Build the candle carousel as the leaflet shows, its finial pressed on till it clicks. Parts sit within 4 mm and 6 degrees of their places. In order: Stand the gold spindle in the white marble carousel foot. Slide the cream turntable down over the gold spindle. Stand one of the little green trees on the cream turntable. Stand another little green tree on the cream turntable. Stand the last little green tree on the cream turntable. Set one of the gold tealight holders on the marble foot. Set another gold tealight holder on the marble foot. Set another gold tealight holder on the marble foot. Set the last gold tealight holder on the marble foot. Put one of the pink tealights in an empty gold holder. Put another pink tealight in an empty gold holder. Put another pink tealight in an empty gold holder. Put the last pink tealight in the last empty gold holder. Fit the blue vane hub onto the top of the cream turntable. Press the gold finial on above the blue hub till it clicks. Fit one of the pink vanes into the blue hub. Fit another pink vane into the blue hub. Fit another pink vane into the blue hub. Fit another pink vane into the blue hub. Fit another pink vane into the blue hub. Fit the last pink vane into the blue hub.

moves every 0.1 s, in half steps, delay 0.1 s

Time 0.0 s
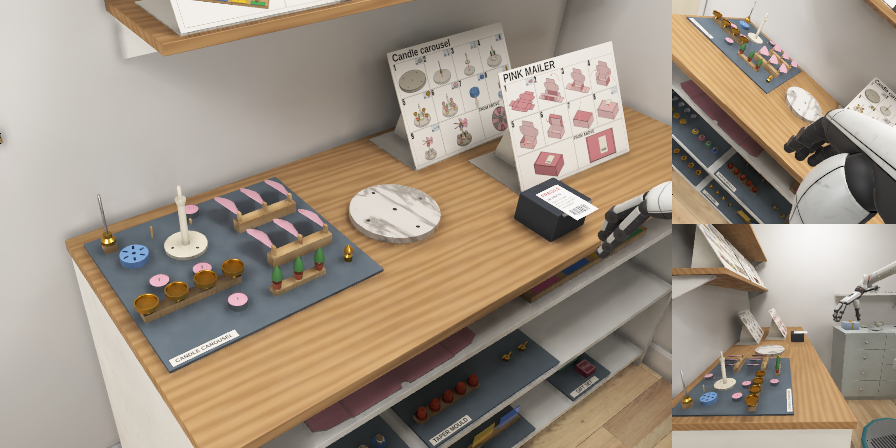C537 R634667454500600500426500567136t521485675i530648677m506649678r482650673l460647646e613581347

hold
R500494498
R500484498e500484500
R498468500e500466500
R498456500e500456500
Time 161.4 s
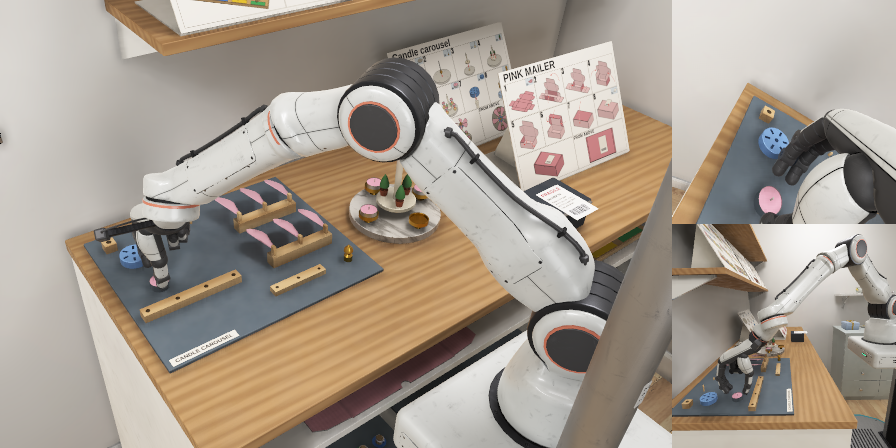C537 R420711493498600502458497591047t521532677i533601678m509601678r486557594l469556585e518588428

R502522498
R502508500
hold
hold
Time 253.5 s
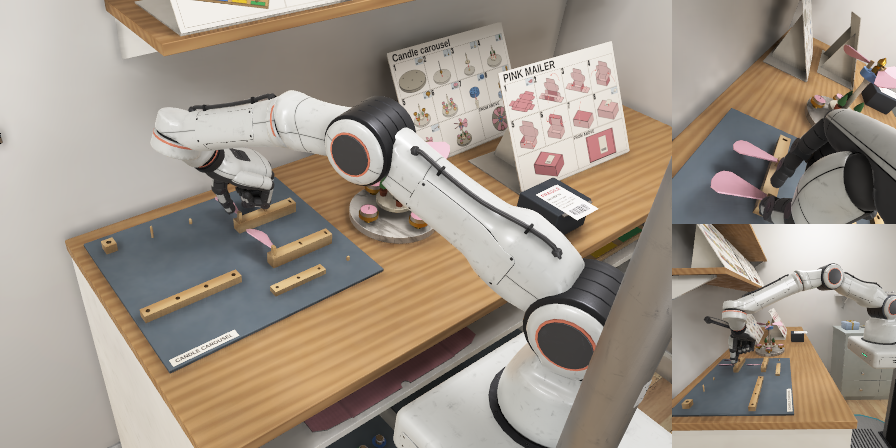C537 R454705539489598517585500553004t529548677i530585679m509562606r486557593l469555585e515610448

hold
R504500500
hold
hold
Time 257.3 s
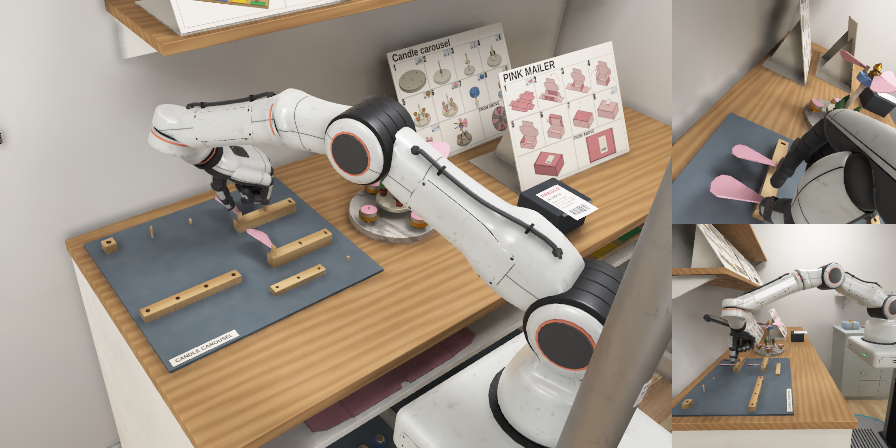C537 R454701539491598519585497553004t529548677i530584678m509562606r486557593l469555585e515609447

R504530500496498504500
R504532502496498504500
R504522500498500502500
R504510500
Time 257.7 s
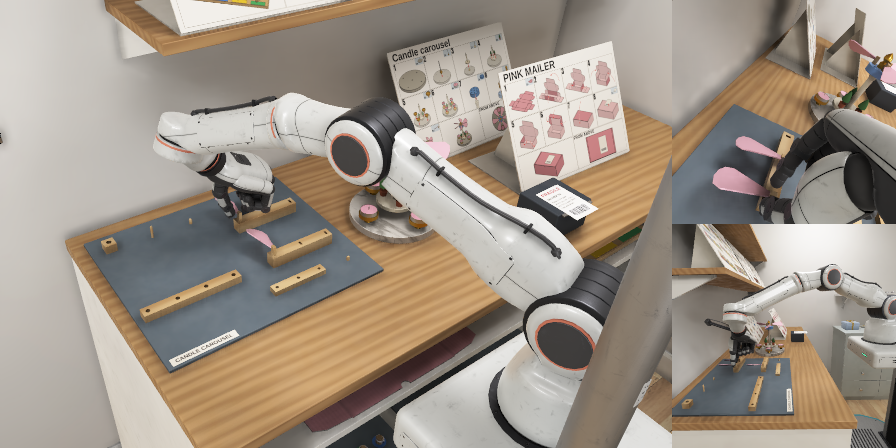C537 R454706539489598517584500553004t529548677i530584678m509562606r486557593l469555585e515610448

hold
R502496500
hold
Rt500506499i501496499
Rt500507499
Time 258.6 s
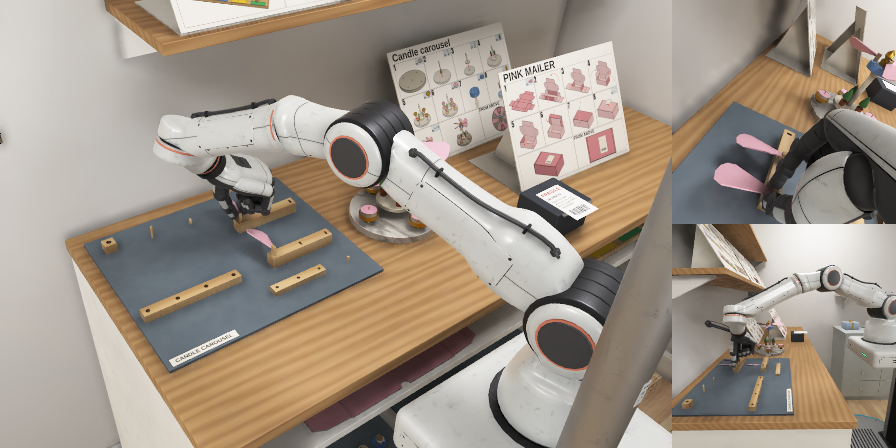C537 R454707539489598517585500553000t529555676i530580677m509562606r486557593l469555585e515611448

hold
Ri500496499
hold
hold
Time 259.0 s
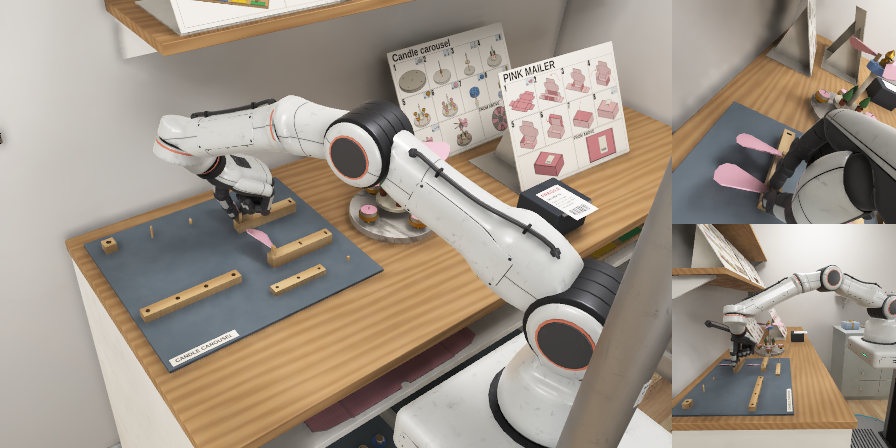C537 R454707539489598517585500553000t530556676i531580677m509562606r486557593l469555585e515611448

hold
R504494500
R504490500
R502484500
R502480500
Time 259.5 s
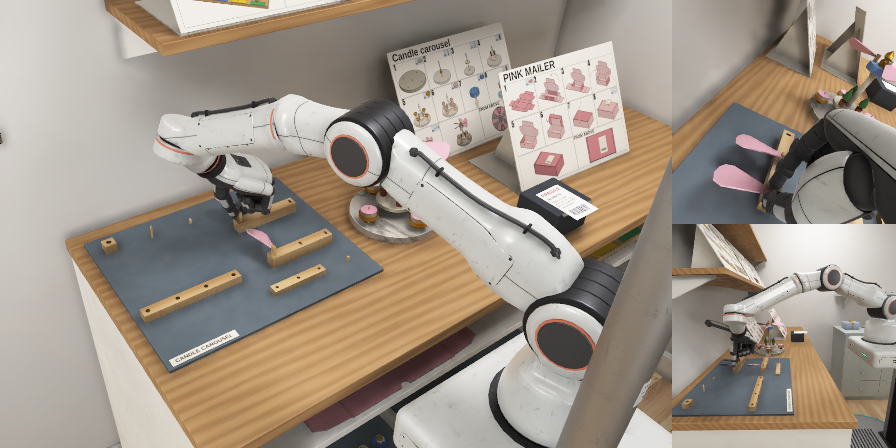C537 R454707539489598517585500553000t530556676i531580677m509562606r486557593l469555585e515610448

R504476500
R504476500
R504484500
hold
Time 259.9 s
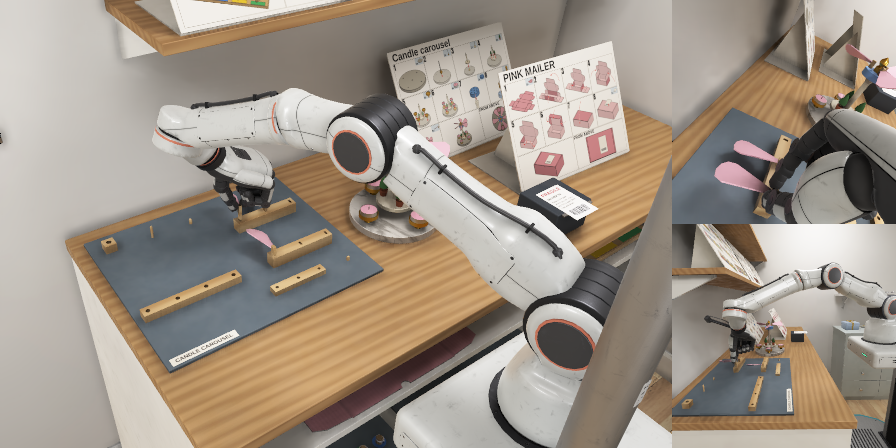C537 R454702539489598517585500553000t530556676i531580677m509562606r486557593l469555585e516608448

hold
R508484501
R517468504500498500500
R533456509500496500500
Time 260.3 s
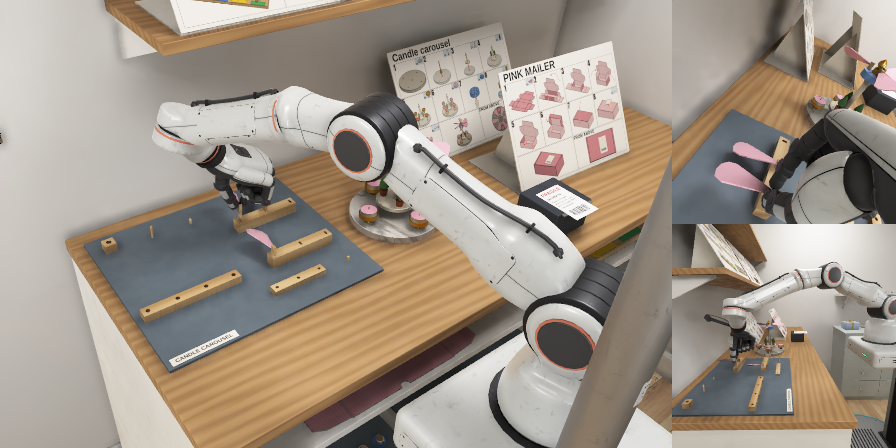C537 R455701539489598517585500553000t530556676i531580677m509562606r486557593l469555585e516607447

R552456513500492500500
R572450521502486500500
R585448524502480500500
R595446527502478500500
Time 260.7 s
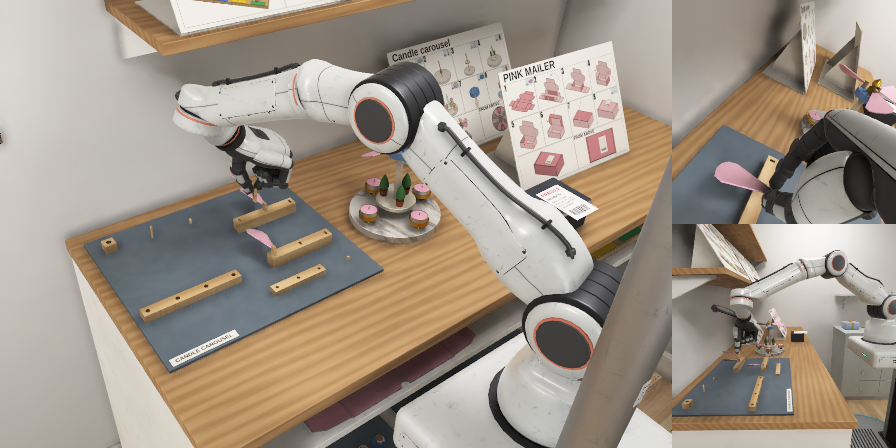C537 R465691542488598517581500559000t530556676i531580677m509562606r486557593l469555585e524594446

R599448527502478500500
R603450528502478500500
R603452526504480500500
R605452528504482500500
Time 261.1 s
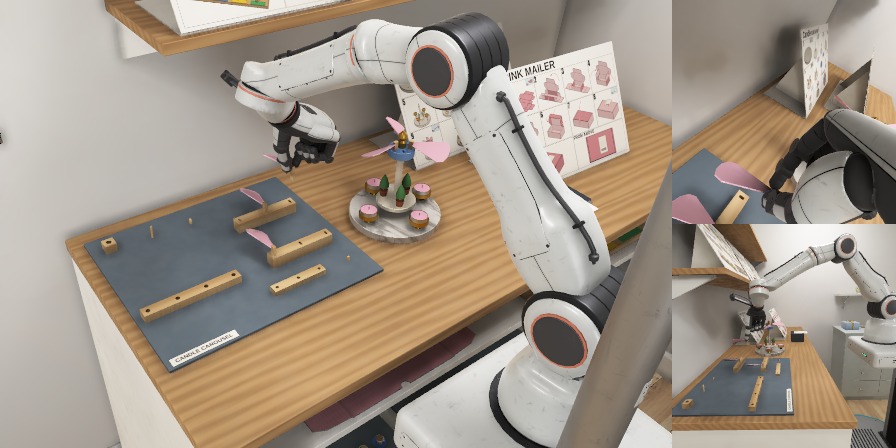C537 R489679549485598516568499574000t530556676i531580677m509562606r486557593l469555585e545573441

R605454526502482500500
R605456528502482500500
R605458526502482500500
R601462524502484500500
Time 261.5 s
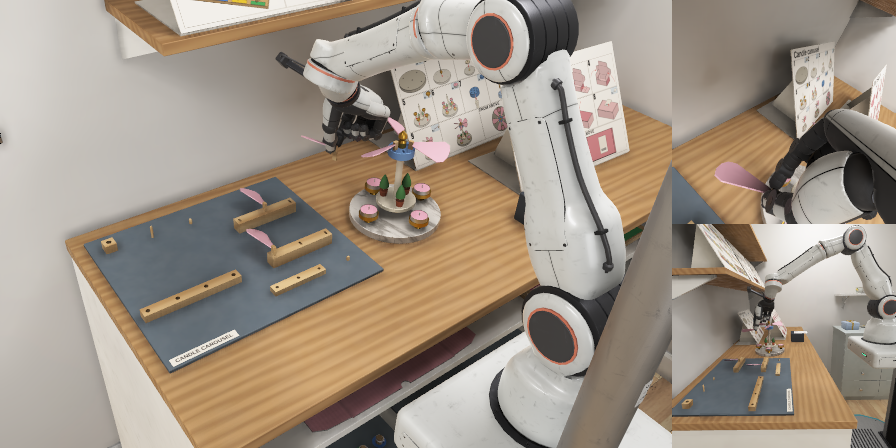C537 R508671554482597515557498582000t530556676i531580677m509562606r486557593l469555585e557566437

R599466525504486500500
R586474520502490500500
R574480517502494500500
R553492511
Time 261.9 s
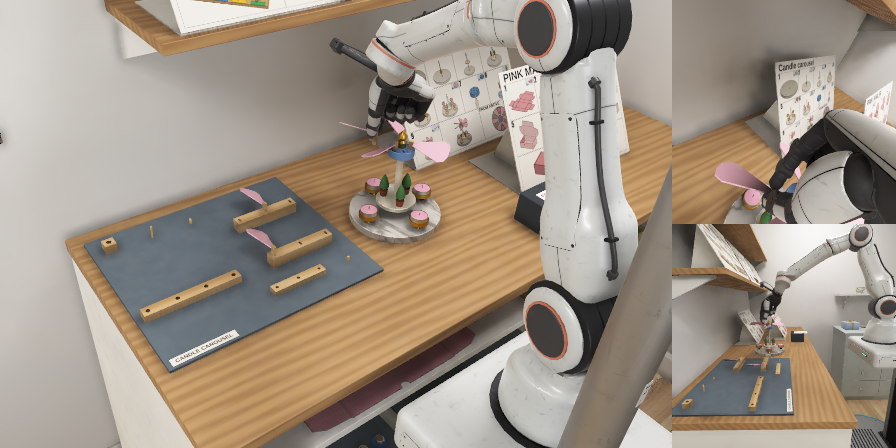C537 R529664559480597514548497588000t530556676i531580677m509562606r486557593l469555585e568561432

R539502506
R520502504500500500500
hold
hold
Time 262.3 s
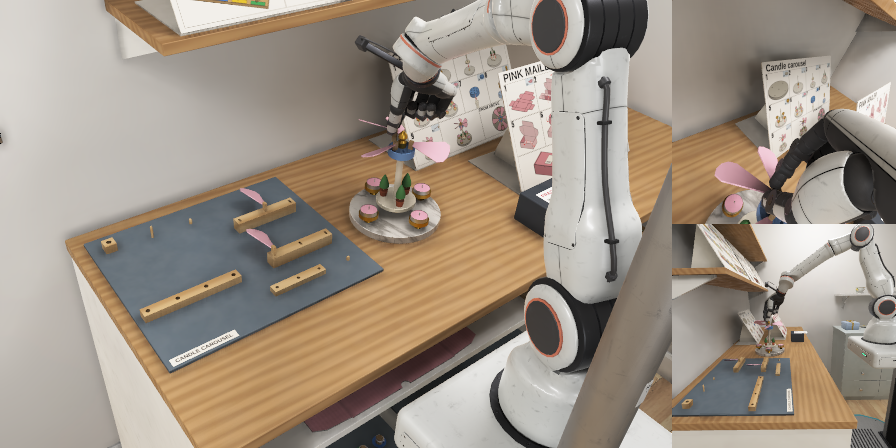C537 R538664561480597514546497589000t530556676i531580677m509562606r486557593l469555585e571560432

hold
hold
hold
R500500496
hold
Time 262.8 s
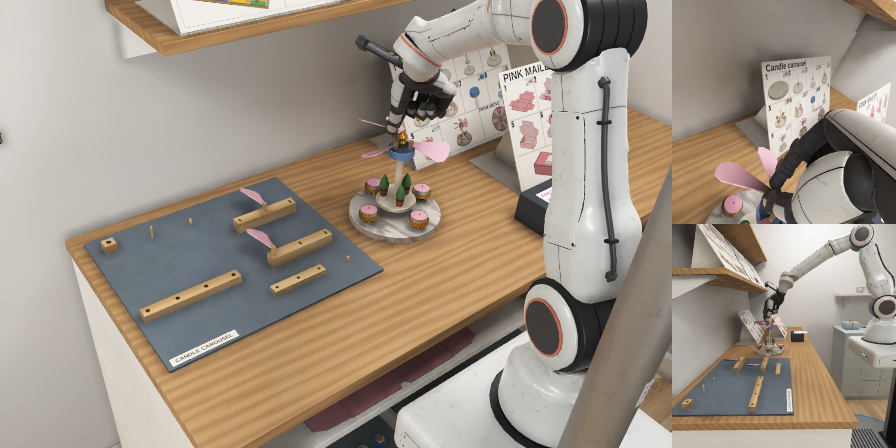C537 R538664561480597514547496588000t530556676i531580677m509562606r486557593l469555585e571560432

hold
hold
R502500498502496500500
R502502498502490500500
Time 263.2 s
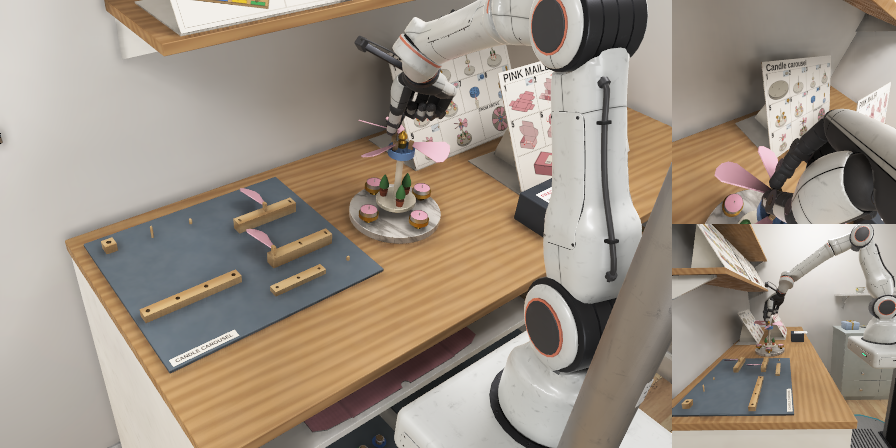C537 R537664561480597515547496588000t530556676i531580677m509562606r486557593l469555585e571560432

R502502498502490500500
R502502498502492502500
R502504496502494502500
R502506498
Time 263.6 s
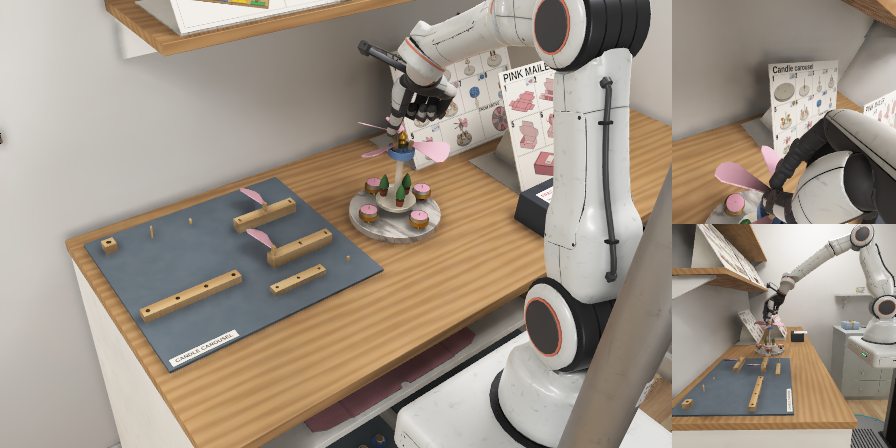C537 R537665561479597514541495591000t530556676i531580677m509562606r486557593l469555585e571560431

R502506498
R500506498
hold
hold
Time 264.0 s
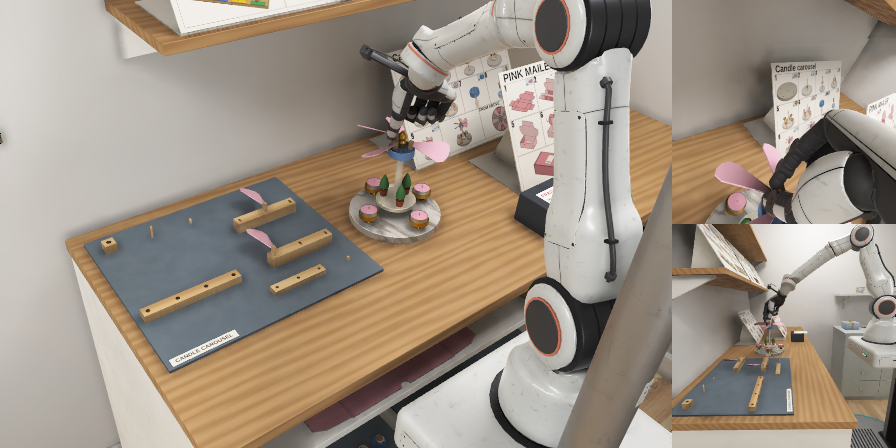C537 R537667561479597515539495592000t530556676i531580677m509562606r486557593l469555585e571560432

R502498498
hold
hold
R500500498498500496500
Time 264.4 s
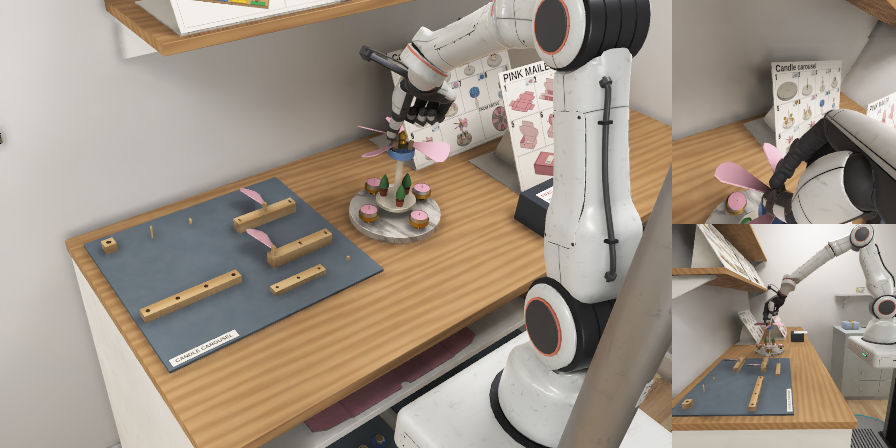C537 R537667561479597515539495592000t530556676i531580677m509562606r486557593l469555585e571560432

R498500498497500492500
R496500500497500492500
R498500500
R500500500500500498500
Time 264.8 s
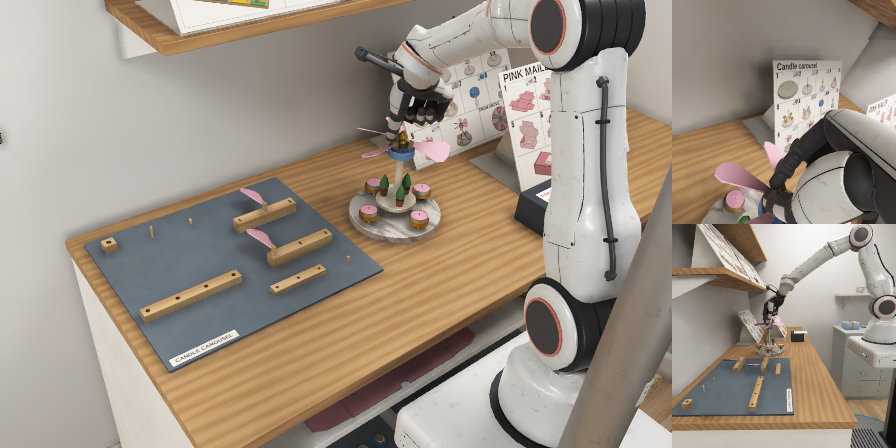C537 R537667561483598513539495592000t530556676i531580677m509562606r486557593l469555585e570561433

hold
hold
hold
Rt500495502i500502500
Rt500494502
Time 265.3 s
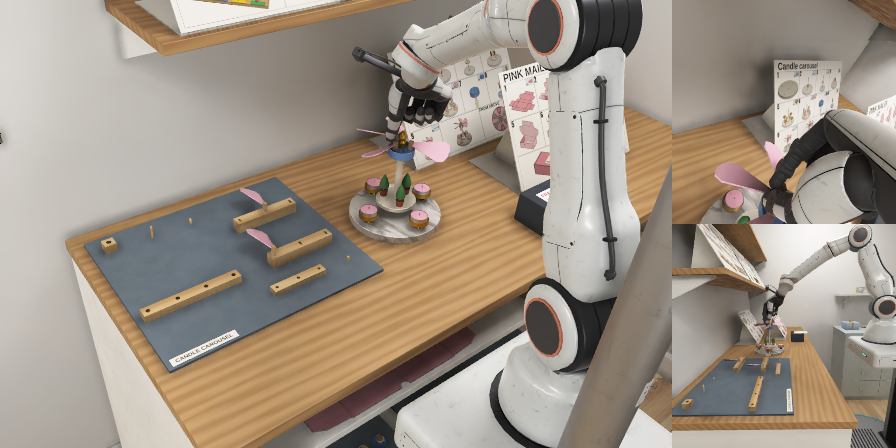C537 R537667561483598513539495592000t530556676i531580677m509562606r486557593l469555585e570561433

Rt499493502i499502500
Rt499498500i499502500
Rt499501499i500501500
Rt499503499
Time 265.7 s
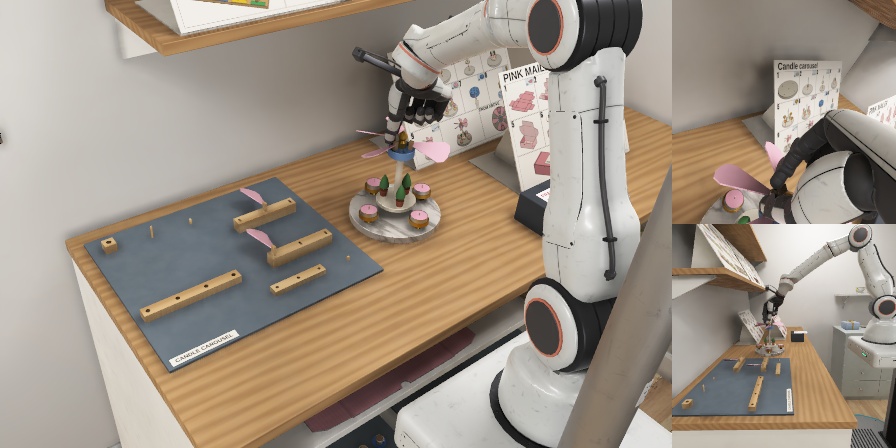C537 R537667561483598513539495592001t530550678i530583677m509562606r486557593l469555585e570561433

hold
hold
Rt500501500
hold
hold
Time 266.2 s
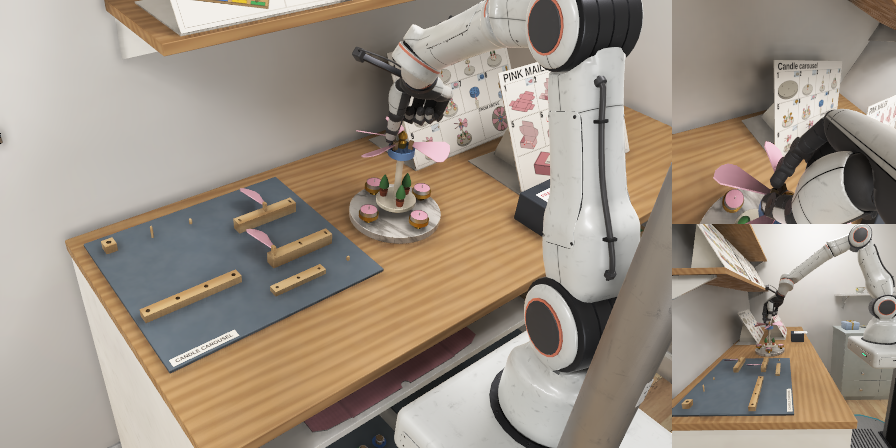C537 R537667561483598513539495592000t529552677i530583677m509562606r486557593l469555585e570561433

Ri500499500
R502496498i500498500
R502482498
R502470502
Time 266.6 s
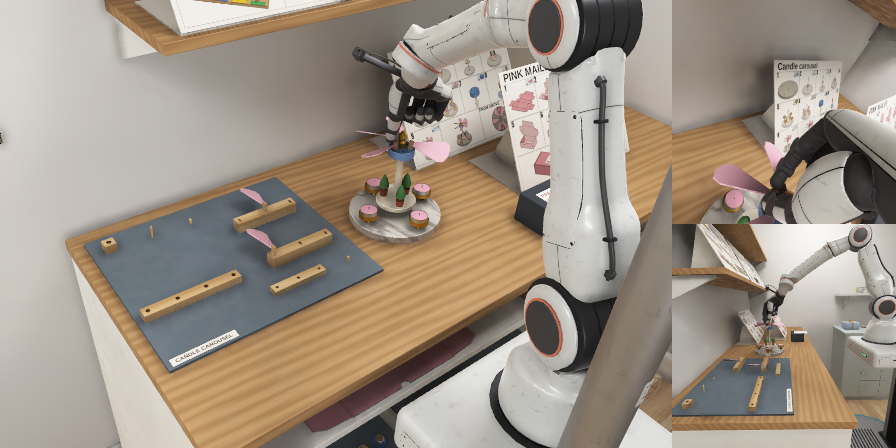C537 R537667561483598513539495592000t529553677i530582677m509562606r486557593l469555585e570561433

R507474509
R512488517i500501500
R510498515
R507502507
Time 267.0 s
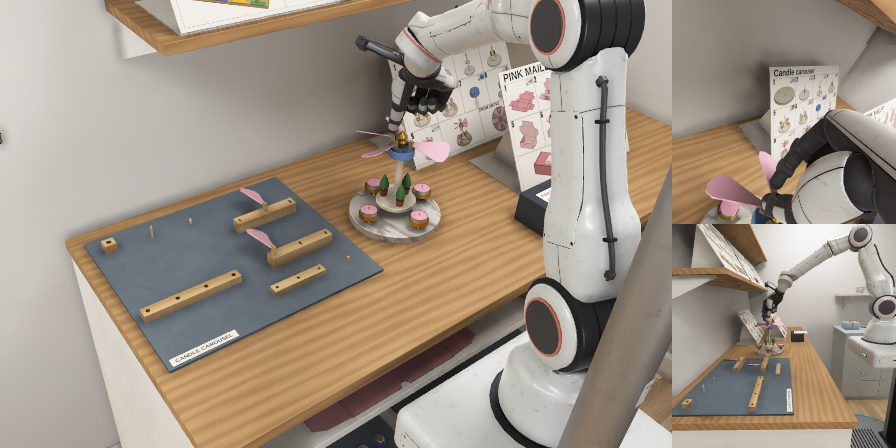C537 R539663564483598513539495592000t529553677i530582677m509562606r486557593l469555585e571561434

R502506502i500499500
R502510500
R502514498
R502510498500500500500i500501500
